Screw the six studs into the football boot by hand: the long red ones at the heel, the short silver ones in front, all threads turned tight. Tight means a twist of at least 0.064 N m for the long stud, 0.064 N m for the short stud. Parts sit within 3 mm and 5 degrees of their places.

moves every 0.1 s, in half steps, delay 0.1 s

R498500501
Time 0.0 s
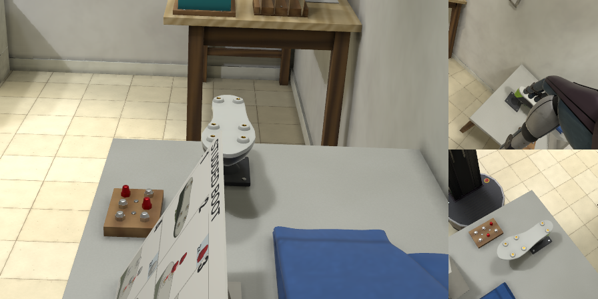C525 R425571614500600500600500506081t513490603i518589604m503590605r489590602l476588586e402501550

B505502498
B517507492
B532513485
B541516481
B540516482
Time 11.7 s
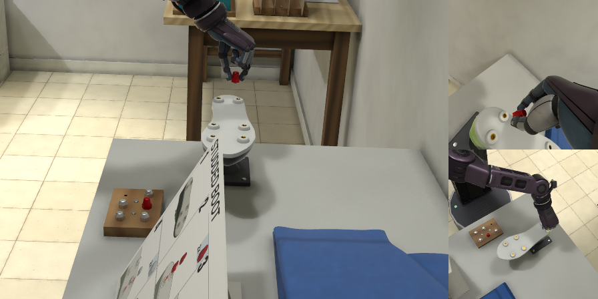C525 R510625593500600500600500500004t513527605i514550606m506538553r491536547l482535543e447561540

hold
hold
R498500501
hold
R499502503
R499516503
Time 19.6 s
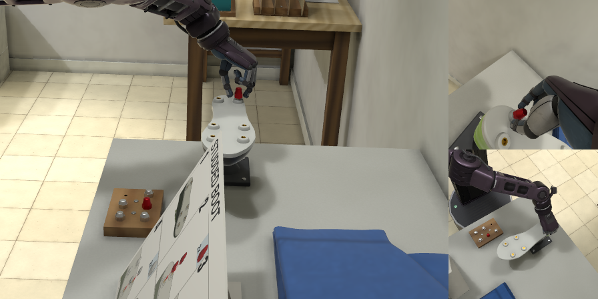C525 R511634594500600500600500501010t511523604i516554606m506537559r492535553l482534547e448568543

Rt496507499i504493499
Rt505511499i498489498
Rt510514498i493485496
Rt513510499i494489497
Rt512509498
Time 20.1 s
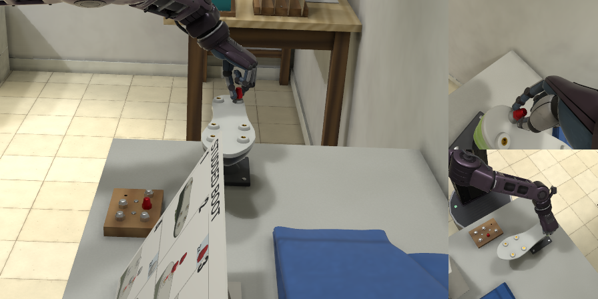C525 R511634594500600500600500501000t503531604i522546606m506537559r492535553l482534547e448568543

hold
Rt511511496i497489495
Rt510513495
Ri497487494
Rt509515495i497487494
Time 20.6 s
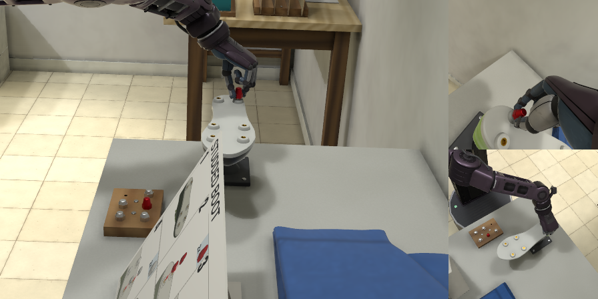C525 R511634594500600500600500501002t508528605i519548606m506537559r492535553l482534547e448568543

Rt509515494i497486494
hold
Rt503500500i496501500
Rt502497500i498503500
Rt501496500i498505500
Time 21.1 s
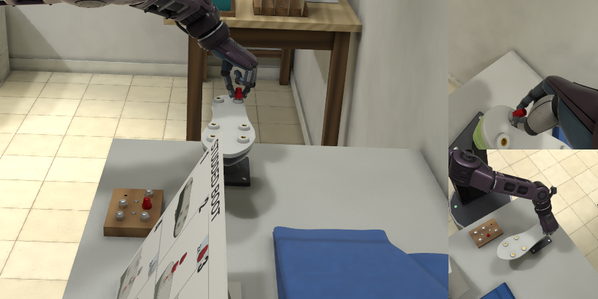C525 R511634594500600500600500501004t513527605i514550606m506537559r492535553l482534547e448568543

Rt499496499i500503499
Rt494498500i505501500
Rt490502500i510498500
Rt489505500i511495500
Rt493507500i506494500
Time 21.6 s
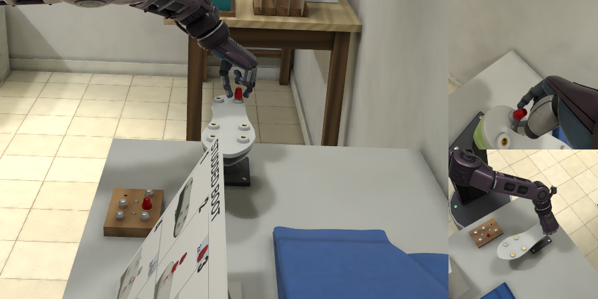C525 R511634594500600500600500501010t508523605i518554606m506537559r492535553l482534547e448568543

Rt501510499i500491498
Rt508513498i494487496
Rt511514497i494486495
Rt512509499i495490497
Rt512509498
